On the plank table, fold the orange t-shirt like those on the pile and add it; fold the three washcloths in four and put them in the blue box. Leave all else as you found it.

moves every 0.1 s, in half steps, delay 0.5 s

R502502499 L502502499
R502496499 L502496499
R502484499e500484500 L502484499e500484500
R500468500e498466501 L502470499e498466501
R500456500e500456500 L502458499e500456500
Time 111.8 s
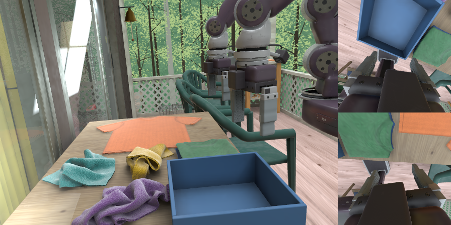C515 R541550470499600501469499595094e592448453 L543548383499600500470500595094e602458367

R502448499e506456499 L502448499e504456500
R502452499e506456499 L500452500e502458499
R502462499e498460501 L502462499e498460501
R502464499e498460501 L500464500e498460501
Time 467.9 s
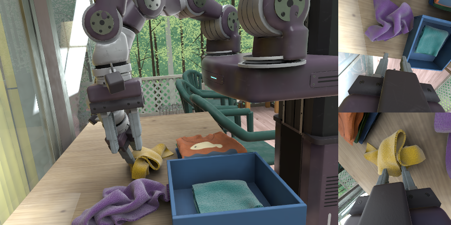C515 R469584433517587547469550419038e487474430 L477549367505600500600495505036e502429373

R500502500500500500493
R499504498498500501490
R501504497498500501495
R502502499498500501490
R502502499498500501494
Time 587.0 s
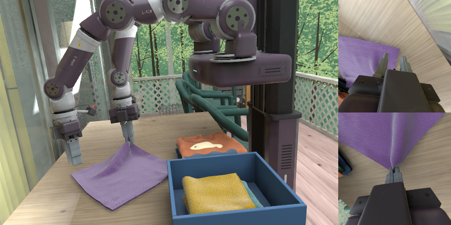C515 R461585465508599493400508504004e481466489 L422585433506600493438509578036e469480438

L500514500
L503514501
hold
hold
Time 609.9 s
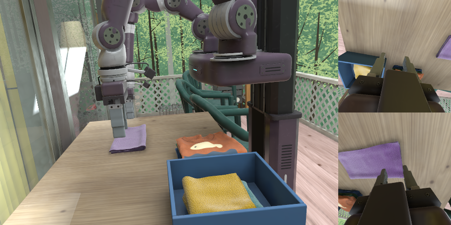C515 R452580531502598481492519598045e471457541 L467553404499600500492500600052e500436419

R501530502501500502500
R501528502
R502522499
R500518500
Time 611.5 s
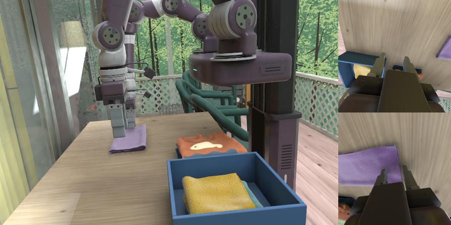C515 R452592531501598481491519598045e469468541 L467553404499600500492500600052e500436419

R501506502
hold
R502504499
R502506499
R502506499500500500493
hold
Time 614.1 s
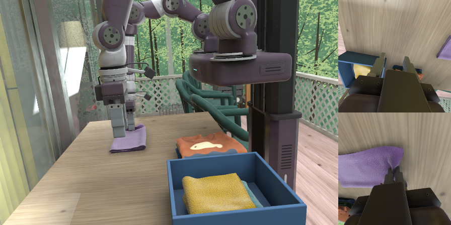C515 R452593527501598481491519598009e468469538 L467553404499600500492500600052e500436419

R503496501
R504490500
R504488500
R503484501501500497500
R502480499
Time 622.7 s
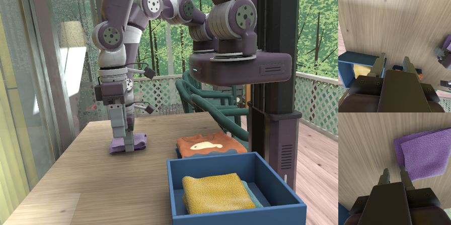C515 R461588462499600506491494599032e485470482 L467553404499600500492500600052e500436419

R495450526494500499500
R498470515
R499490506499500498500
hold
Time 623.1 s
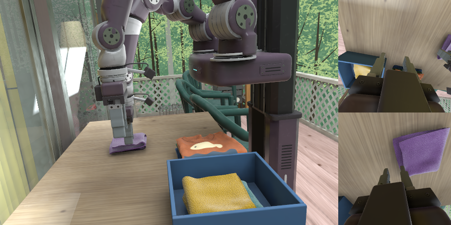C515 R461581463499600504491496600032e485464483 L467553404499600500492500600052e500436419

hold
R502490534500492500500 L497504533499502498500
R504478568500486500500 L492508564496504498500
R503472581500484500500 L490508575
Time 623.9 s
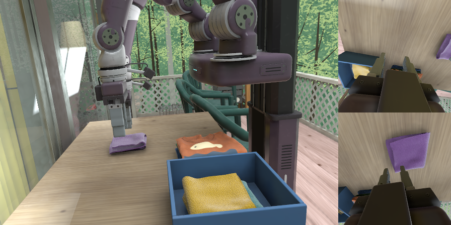C515 R459570472500600500487500599032e485452491 L466554408500600500493500600052e499436421

R503474581503482501500 L490510575498502501500
R506482574503484501500 L490512575498504501500
R507488569502486499500 L491514574496502500500
R506490567500486500500 L492516575494500499500
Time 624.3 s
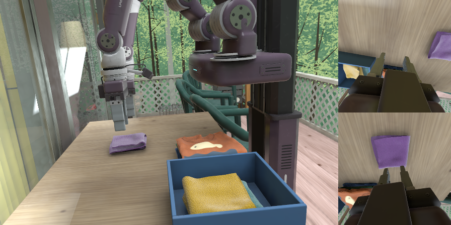C515 R460564489500600499475501597034e484444502 L464556425501600496495504600052e496437431

R508492566500486500500 L491516576496500500500
R509494565502486499500e494486539 L492514575496502500500e498510527
R508492566502486499500 L492514575496502500500
R507492564501486502500 L492516575496502500500
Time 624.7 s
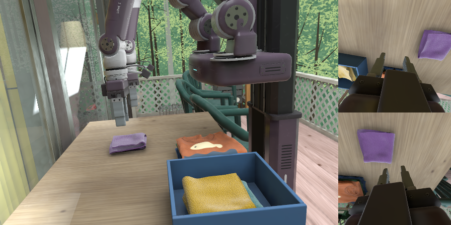C515 R460559505500600500463500593035e485437513 L461558441501600493497507600052e493439442

R507494564501486502500 L492516575496500500500
R507492564502488499500 L490514575497500499500
R507492564502488499500 L490518575497502499500
R509492556503488501500 L491530569496502500500
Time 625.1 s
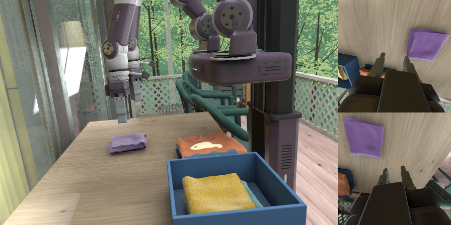C515 R462557520500600500453501588035e485434523 L459560457501599489498511599052e492443454

R512494549501490502500 L493540565
R513494544500492500500 L494546563497500502500
R512494542502492499500 L494548563497502502500
R512494542502492499500 L493546561497502502500
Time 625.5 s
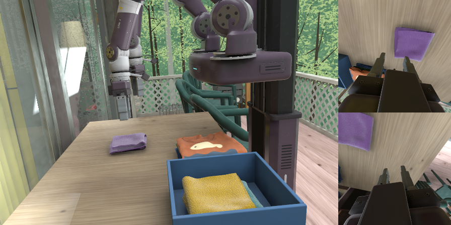C515 R463555534500600500445500583035e485432533 L457563474502599485499515599052e491448466

R512494539500494500500 L494542555
R510496524 L496528535499500503500
hold
L500502500
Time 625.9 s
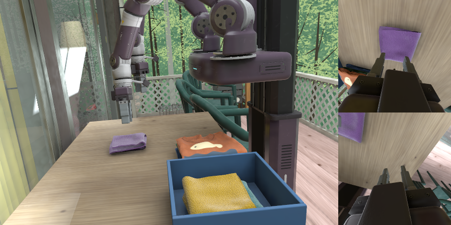C515 R465553544500600499439500579035e488430541 L456572488502598481499519598052e489458476

hold
hold
hold
Re511504495 L500512500500498500500
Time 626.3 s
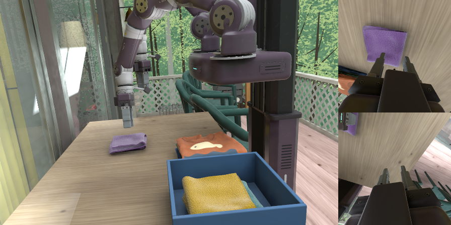C515 R467552551500600499436500577035e490429546 L455579498501598478499522598052e489469484

L499522498498496501500
L498526497497496499500
L498524497498496501500
L501524497
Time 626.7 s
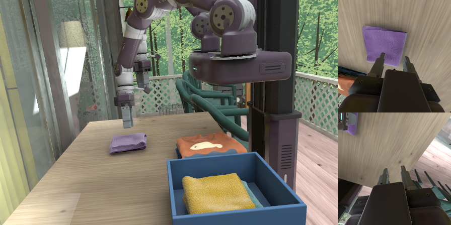C515 R467552551500600500436500577035e490429546 L455579498500598479499521598052e489469484

L502518499
L502516499500500500500
L502516499
L502516499
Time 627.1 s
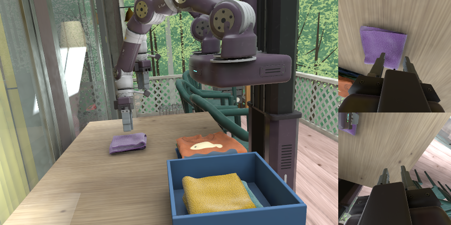C515 R467552551500600500436500577035e492429546 L454583498501597478497522597052e489473485

L502514499
L502510499
hold
hold
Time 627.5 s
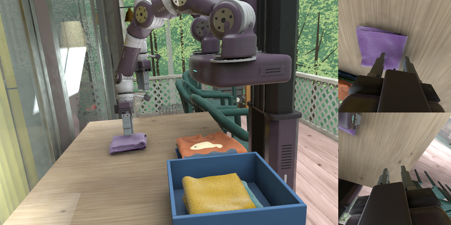C515 R467552551500600500436500577035e491429546 L454587497501597477496523597052e488477485

hold
L502502499
L502504499
L502506499
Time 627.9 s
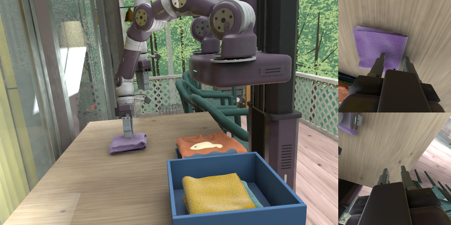C515 R467552551500600500436500577035e491429546 L454589497501597478496523597052e488479485

L500506500
L500506500
hold
L502504499
L502506499
L501506497500500500494
L502504496
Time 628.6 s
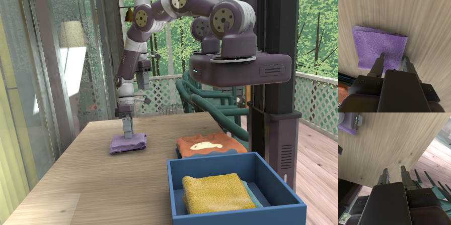C515 R467552551500600500436500577035e491429546 L454590497501597477496523597052e488480485

L501502494500500500493
L501502494
L501504494500500500490
L503504493500500500490
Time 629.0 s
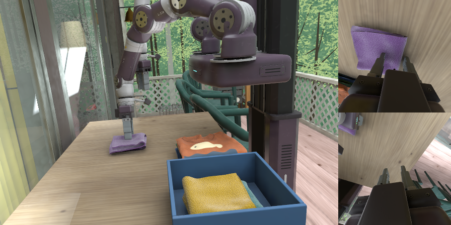C515 R467552551500600500436500577035e491429546 L454591497501597477496523597052e487481485

L503504493502500499495
L503506493
L503506493500500500492
L502506492
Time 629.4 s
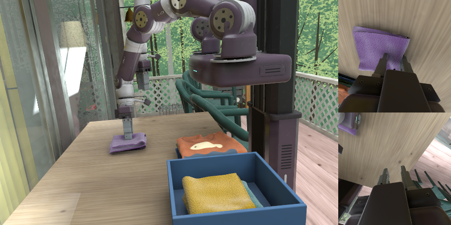C515 R467552551500600500436500577035e491429546 L454591497501597477496523597039e487481485

L502506492500500500490
L502506492500500500491
L502506492500500500493
L502506492
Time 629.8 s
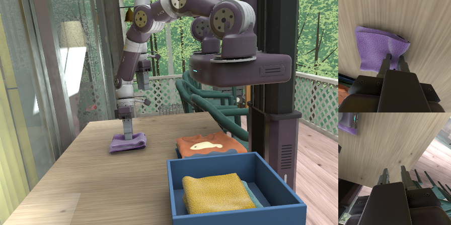C515 R467552551500600500436500577035e491429546 L454591496501598478496522597025e487480485

L504506491500500500493
L504506491502500499493
L502508492502500499493
L503508493
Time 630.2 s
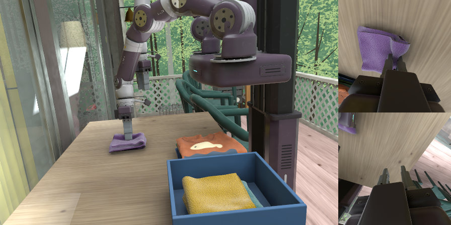C515 R467552551500600500436500577035e491429546 L454591495501597477496523597015e487480484

L504506495
hold
hold
hold
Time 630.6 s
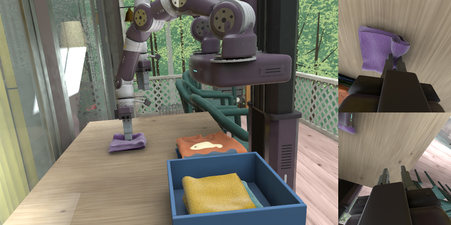C515 R467552551500600500436500577035e491429546 L454591494501598478496522597013e487479484

L501494497
L502486496
L502484496
L502480496
L504474495
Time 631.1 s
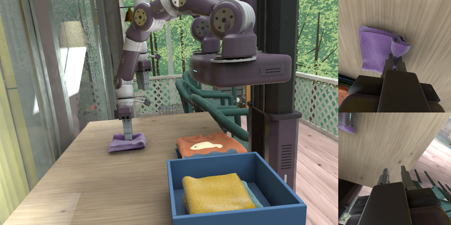C515 R467552551500600500436500577035e491429546 L454591494501598478496522597013e487479483

L504468491502498499500
L503466489
L503466489502498499500
L503466489
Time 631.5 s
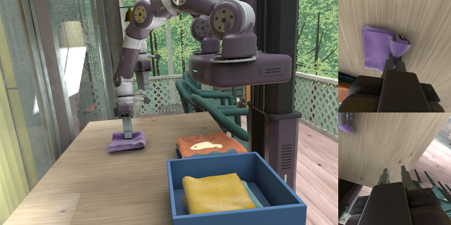C515 R467552551500600500436500577035e491429546 L454588493501598478496522598012e487477483

L504464488502500499500
L505464485503498498500
L506462482
L505462481503498501500
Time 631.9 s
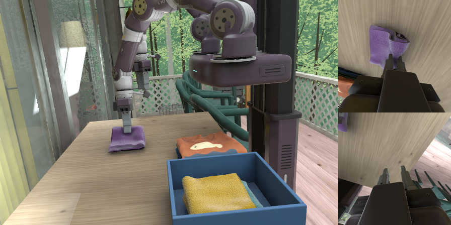C515 R467552551500600500436500577035e491429546 L454582492501598479495521598012e488470481

L506462480503498501500
L507462481503500501500
L506460482503500501500
L505462481503498498500
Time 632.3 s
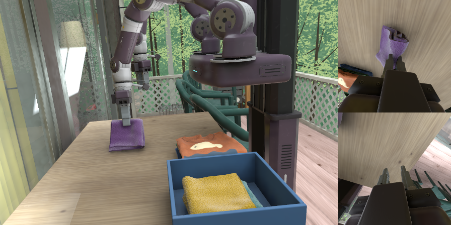C515 R467552551500600500436500577035e491429546 L455573489502598481495519598012e489462478

L506462480503498498500
L509464473503498501500
L512466467503498501500
L514466466504498500500
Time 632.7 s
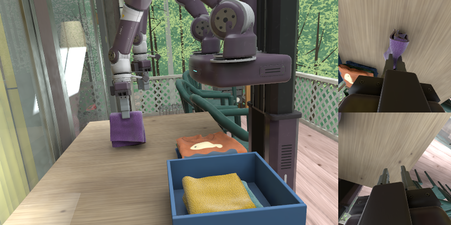C515 R467552551500600500436500577035e491429546 L456565485501599484494516598012e492454474

L513466464504498500500
L513468464504498500500
L515468463504500500500
L515468463504500500500
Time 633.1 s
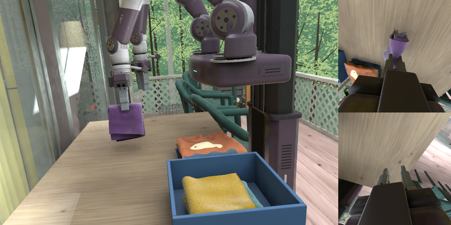C515 R467552551500600500436500577035e491429546 L457556480501599486493514599012e495446469

L512470467504498500500
L508482479
hold
hold
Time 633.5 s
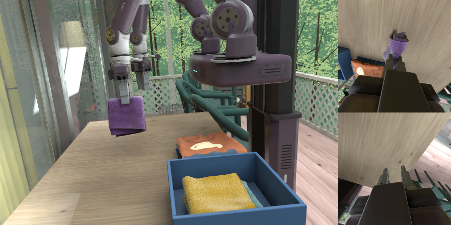C515 R467552551500600500436500577035e491429546 L459549473501599490492510599012e499438462

hold
hold
hold
hold
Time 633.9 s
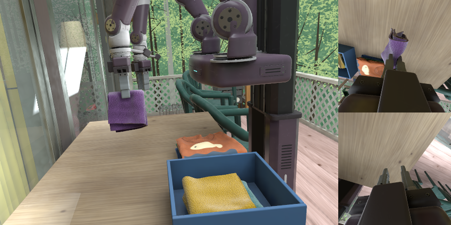C515 R467552551500600500436500577035e491429546 L462542466501600493491508599012e503433456

hold
hold
hold
hold
